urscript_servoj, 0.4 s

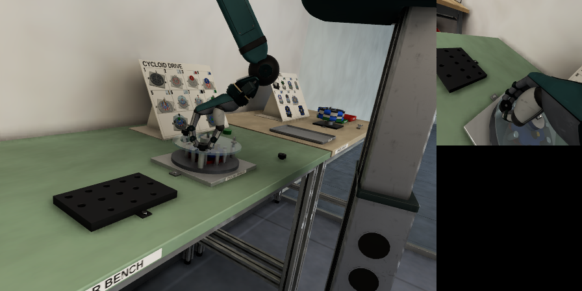R joints -22 86 128 -73 23, 332 140 88, -2 24 -97, 100 8 0, 17, tips 7 31 123, 24 61 125, 6 64 125. Torso joints 980. Base. Camera 16 809 297, 36 -89 -27, -91 -41 12
servoj([-0.3890, 1.4952, 2.2338, -1.2750, 0.3933])
rq_move(211)
set_thumb([0.007, 0.031, 0.123])
set_index([0.024, 0.061, 0.125])
set_middle([0.006, 0.064, 0.125])
set_torso([0.980])
set_base([0.000, 0.000, 0.0000])

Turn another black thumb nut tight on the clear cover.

servoj([-0.3723, 1.5537, 2.2226, -1.3751, 0.5900])
rq_move(252)
set_thumb([0.026, 0.060, 0.111])
set_index([0.021, 0.048, 0.120])
set_middle([0.005, 0.047, 0.118])
set_base([0.000, 0.000, 0.0006])
